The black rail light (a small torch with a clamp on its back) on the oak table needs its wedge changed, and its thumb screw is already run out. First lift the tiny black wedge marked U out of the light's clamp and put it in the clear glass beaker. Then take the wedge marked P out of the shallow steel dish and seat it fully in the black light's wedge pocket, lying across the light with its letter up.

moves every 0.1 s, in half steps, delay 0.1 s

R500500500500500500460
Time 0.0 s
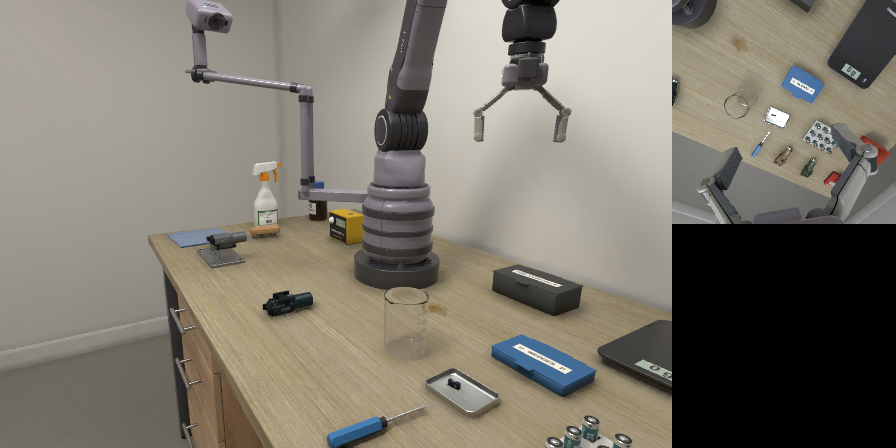C514 R565507404500600500596500473092

R494504502500500500460
R482510506503498500460
R463522514507494502460
R443536521509488505460
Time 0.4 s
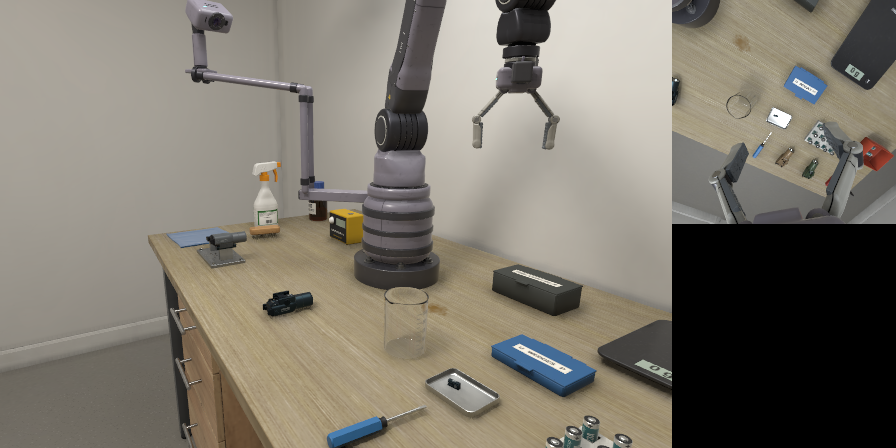C514 R562509405500600501597500474076

R425546527515484506460
R416552532519480508460
R410554534525476509460
R410554534526474508464
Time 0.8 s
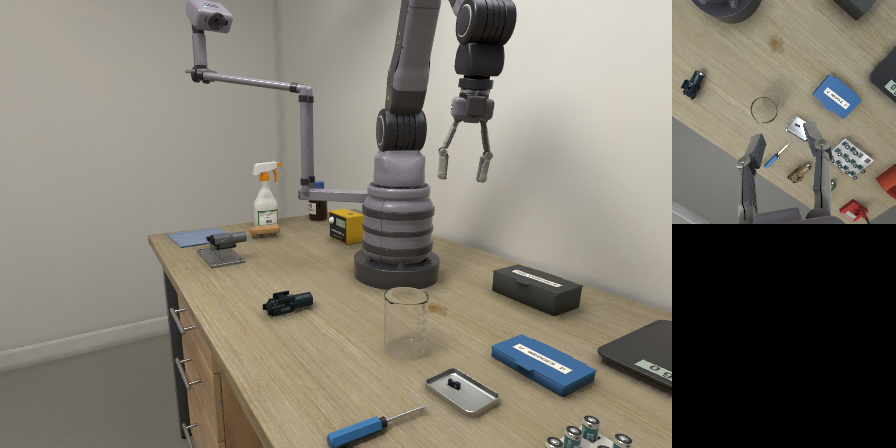C514 R543521412493599515599508490035

R408556535529472508500
R411556536530472507500
R408556535532472506500
R410554534532472503500
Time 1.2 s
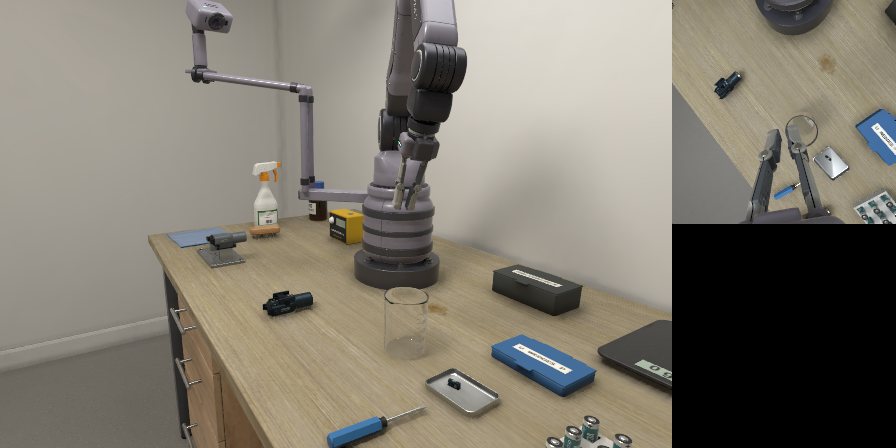C514 R524533420484592535598512514006

R410554534532474503500
R410554534534474502500
R412554533533476500500
R412554533530478500500
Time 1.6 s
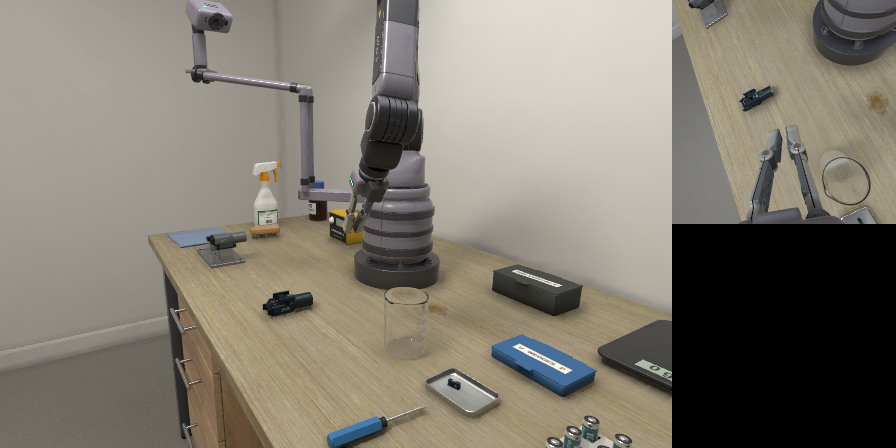C514 R504544428476581553594506535006

R420552531524482499500
R434550526522486498500
R446550519517490499500
R457554516514492499500
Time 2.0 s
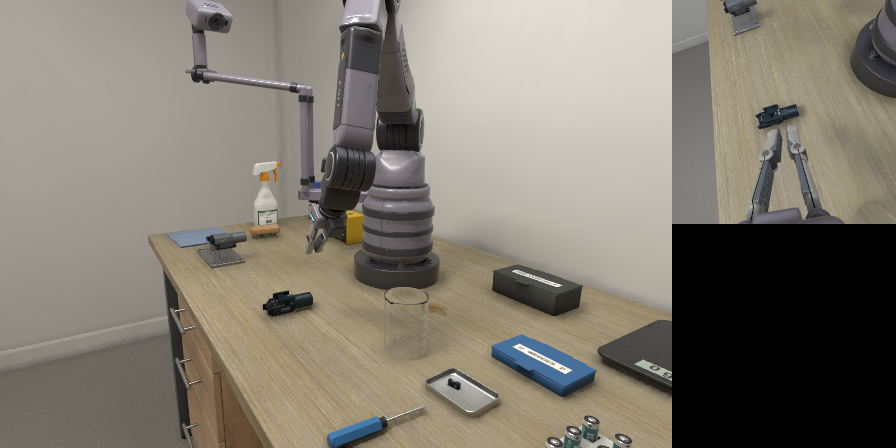C514 R491554433471573562590498544006

R469560512509494498500
R476566508
R486558505501498502500
R494542502
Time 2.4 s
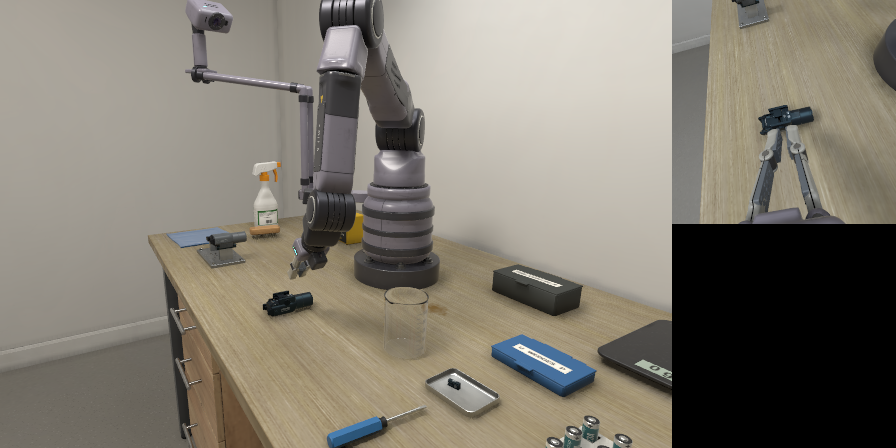C514 R484569435469569565588495547006

R498524501500500500500
R500510500
hold
hold
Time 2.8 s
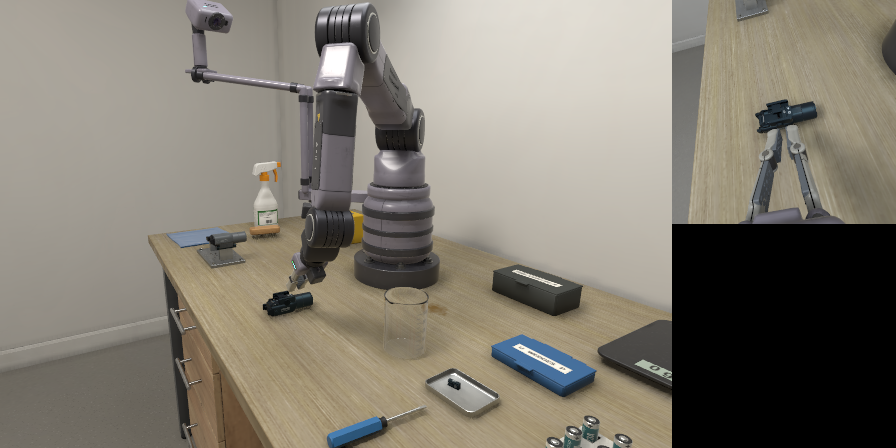C514 R484572435469569565588495547006

R498500501
R497504510
R493508520
R486514534
R482518542
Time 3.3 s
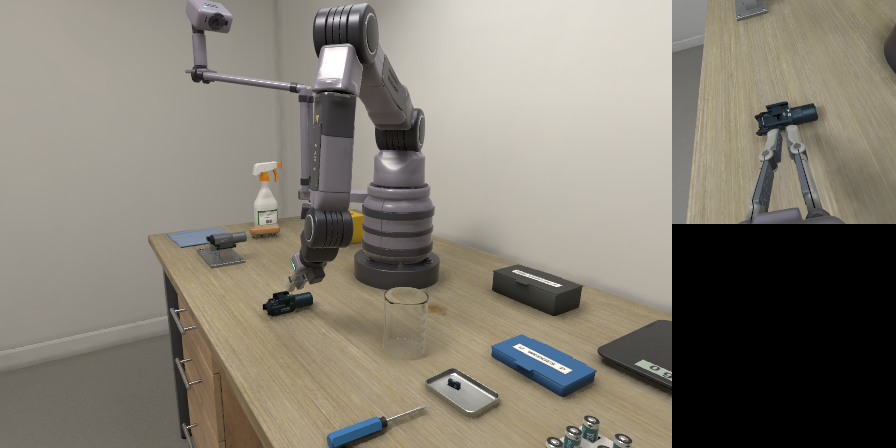C514 R483573438469569565588495547006

R484518538
R488518527500498500500
R494518515
R498518507
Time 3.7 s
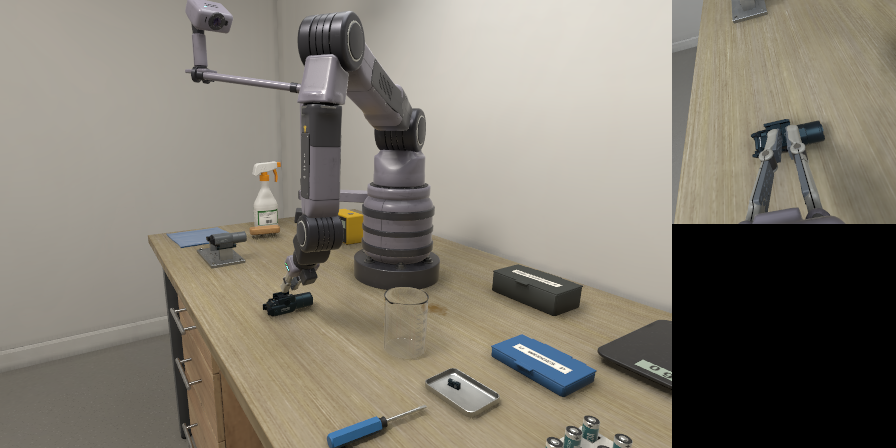C514 R480577446469569565588495548006

R500516500
R500512500
R500506500
hold
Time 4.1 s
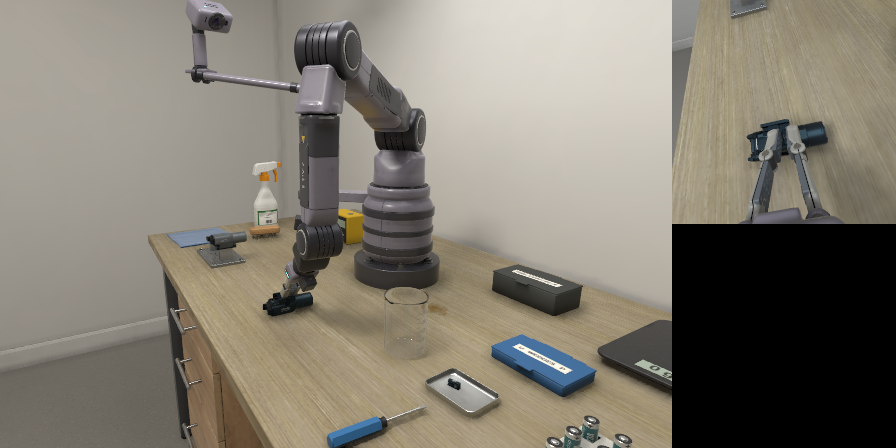C514 R480579446469569565588495548007

hold
R500504500500500500493
hold
hold
hold
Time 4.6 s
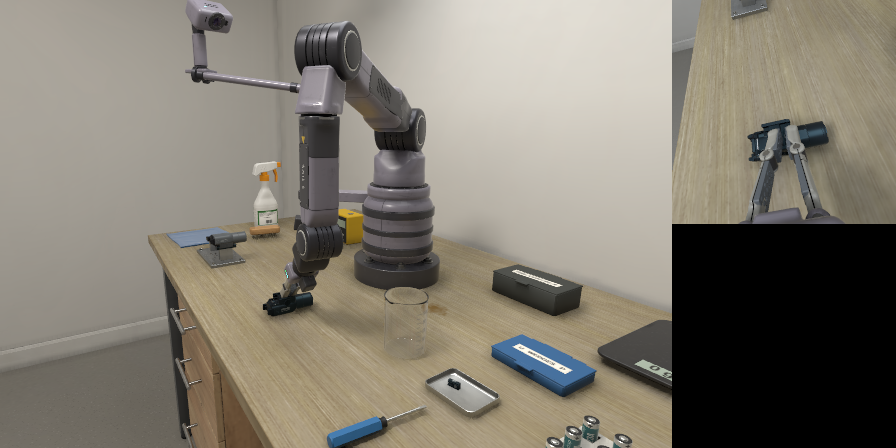C514 R479579446468569565587495548004

hold
hold
hold
hold
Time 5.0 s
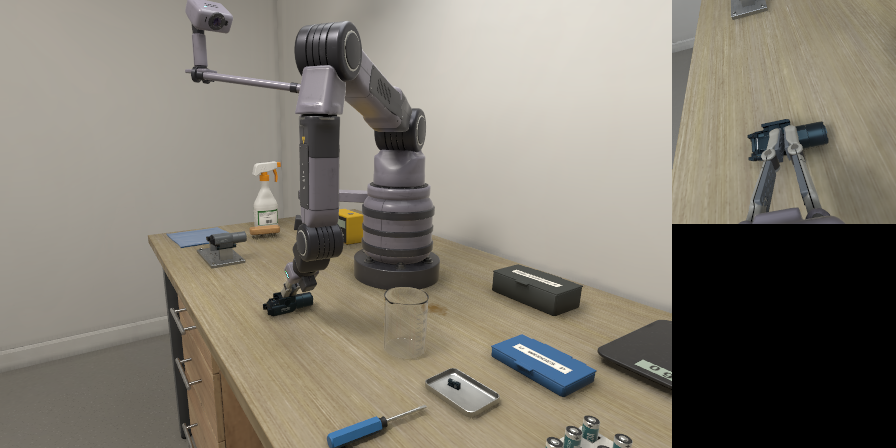C514 R479579446468569565588495548002

R500500500
R500496500
R500490500
R500484500
R502474499
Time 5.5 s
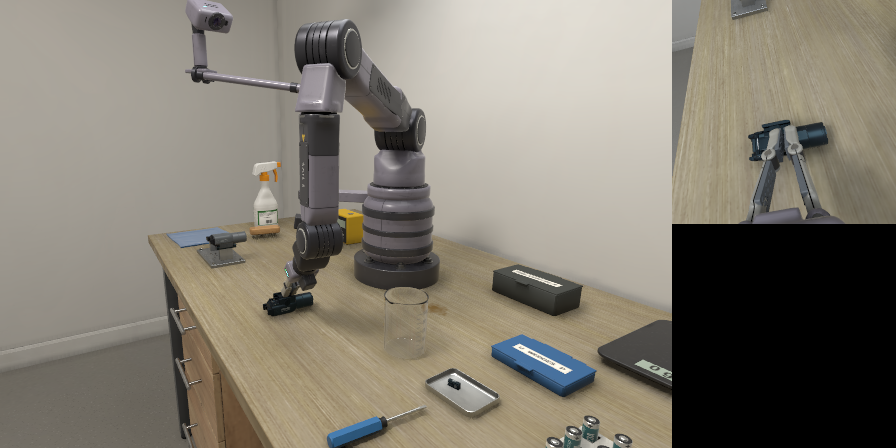C514 R479578446469569565587495548002

R506464495499500498500
R519458485494498495500
R534456476485496491500
R546454467479494486500
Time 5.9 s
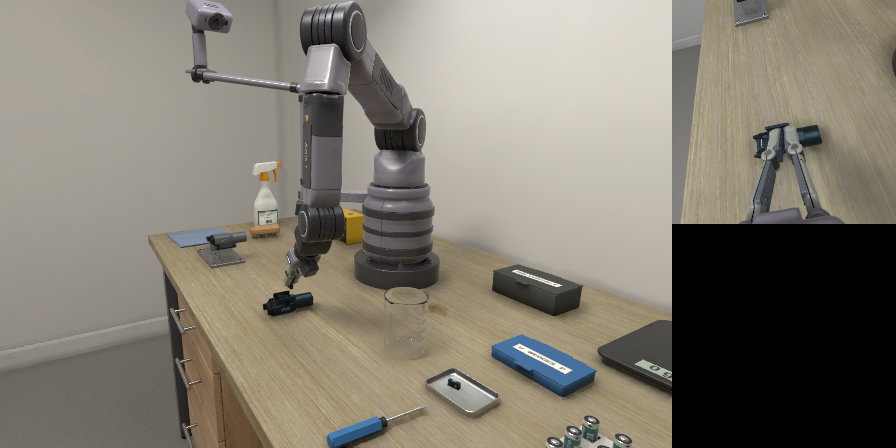C514 R482570444470572562587494549002

R550456467477494483500
R550462467474494482500
R546468467474494482500
R546472467474494482500
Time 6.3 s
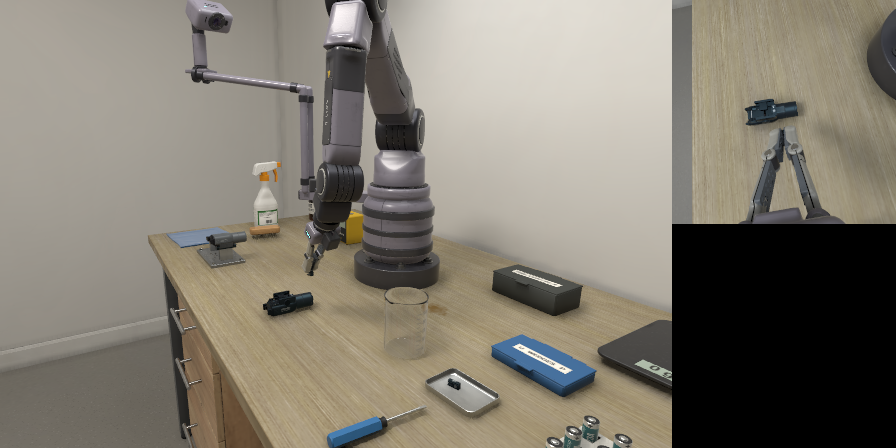C514 R493561437476586546584494554002

R546476467474494482500
R547480466472494484500
R549486465472494484500
R552490462472494484500
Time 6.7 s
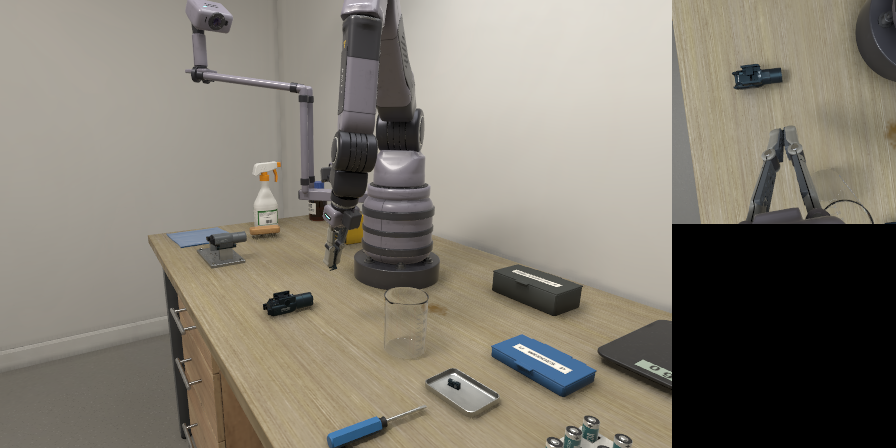C514 R503557429486595527580495559002

R558494460472494484500
R566498454472494484500
R573502451473494485500
R573504451481496489500
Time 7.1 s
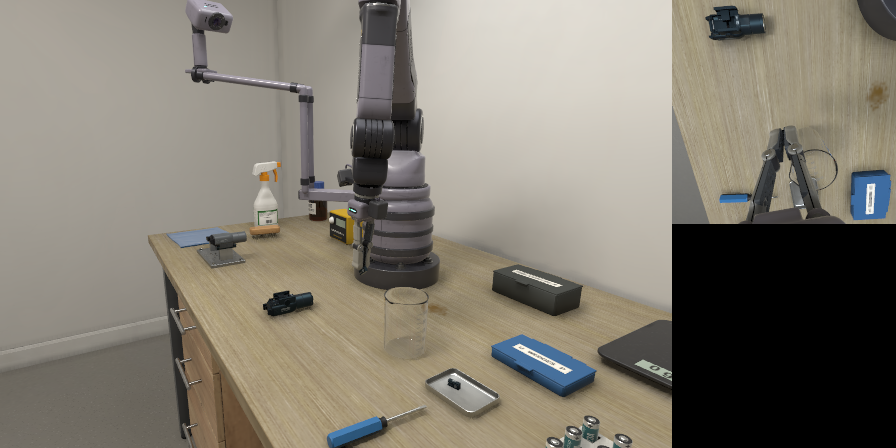C514 R516556420496600506577499564002

R570504453
R553504464
R533502477
R515502491
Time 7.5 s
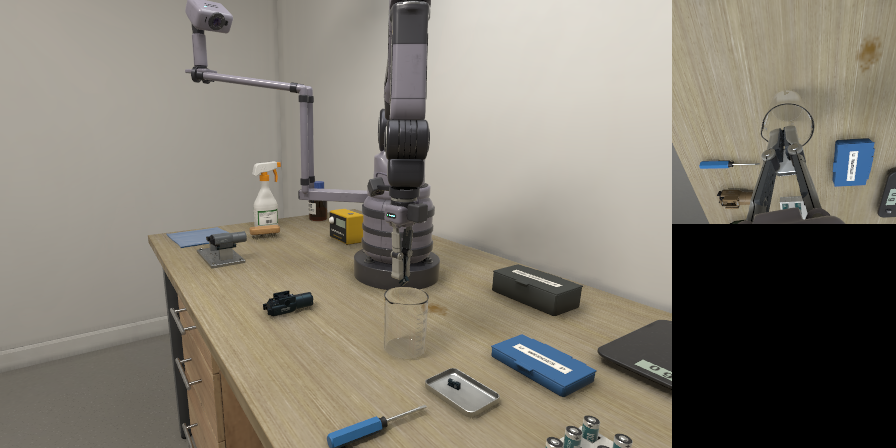C514 R529556411500600500576500565002

R505500496499500498500
hold
hold
R497512502
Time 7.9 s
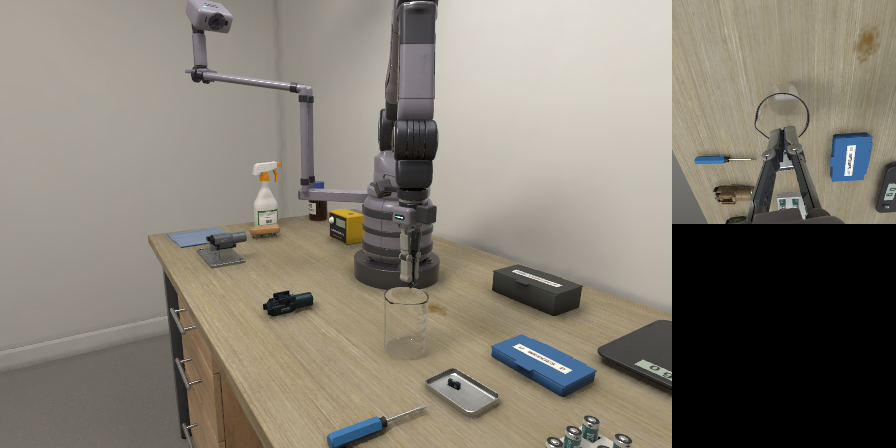C514 R530556410500600500576500565002

R496528505
R498548504
R498566501
R500576500
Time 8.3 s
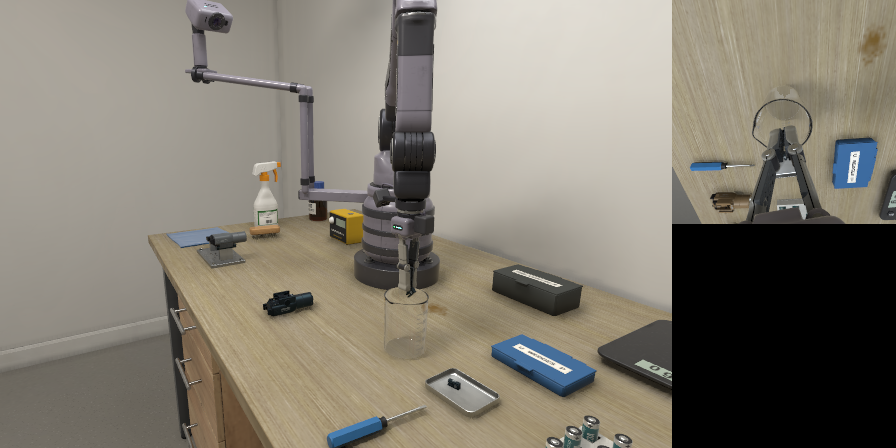C514 R530564411500600500576500565002

R500576500
R500564500
R500546500
R500532500
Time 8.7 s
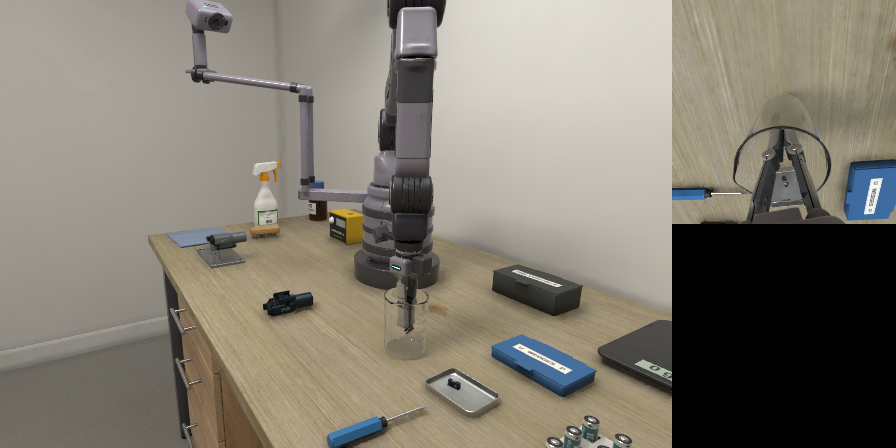C514 R530579411500600500576500565002

R501520502
R500510500
R500504500500500500510
R500500500500500500506
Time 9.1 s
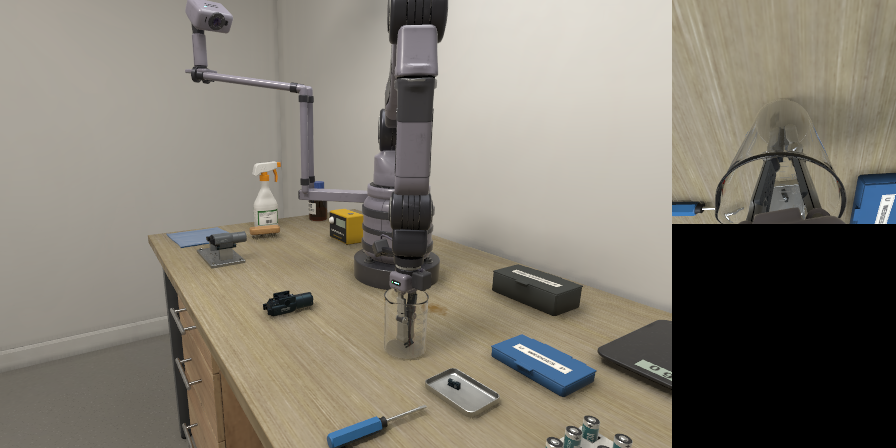C514 R530582411500600500576500565002

hold
hold
hold
hold
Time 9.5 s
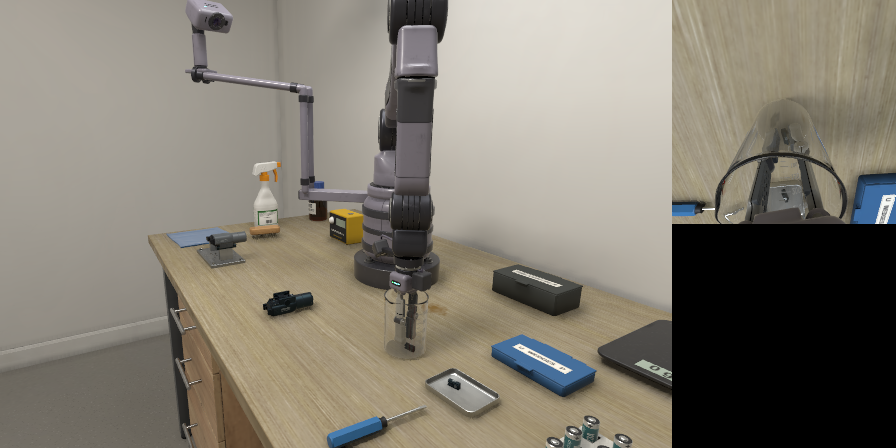C514 R530582411500600500576500565012

R500488500
R500472500
R500450500
R500430500
R499416498
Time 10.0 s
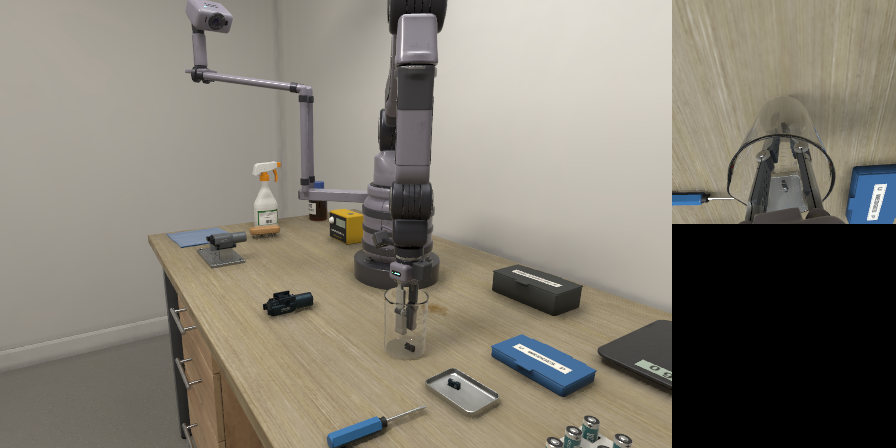C514 R530575411500600500576500565012

R500416497
R508428484
R519450465500498500500
R530490441500494500500
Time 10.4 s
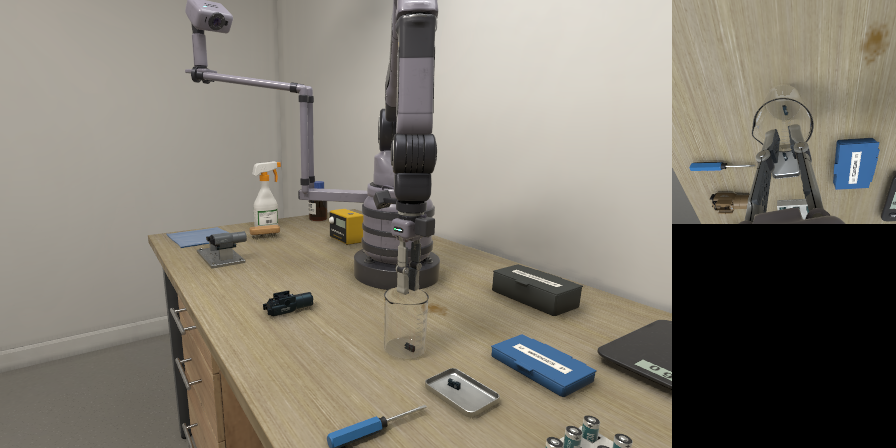C514 R531558409500600500576500565012

R540526424500492500500
R545544417500494500500
R541544423500494500500
R534546439
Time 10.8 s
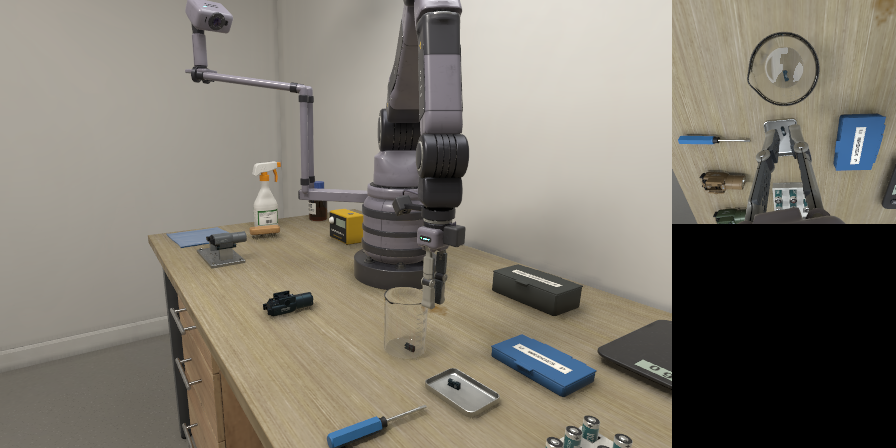C514 R539563393500600500573500568012

R524548456
R513542475500498500500
R504530489
R500518497
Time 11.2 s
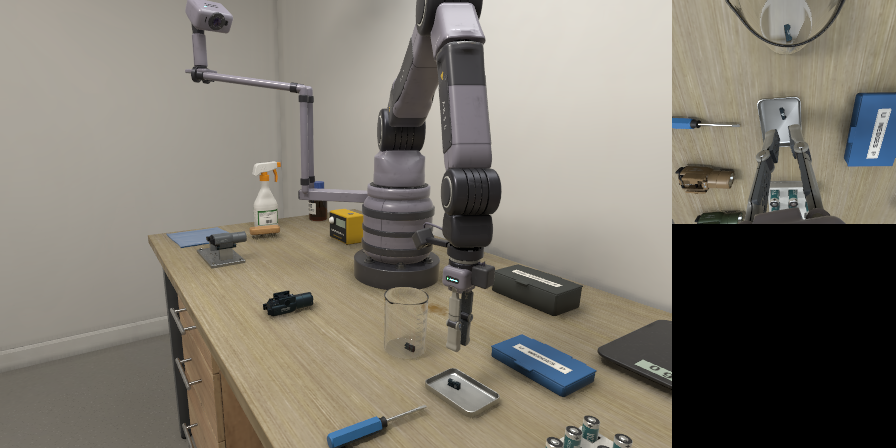C514 R543572385500600501572500570012

R500506500
hold
hold
R498508501
R498520501
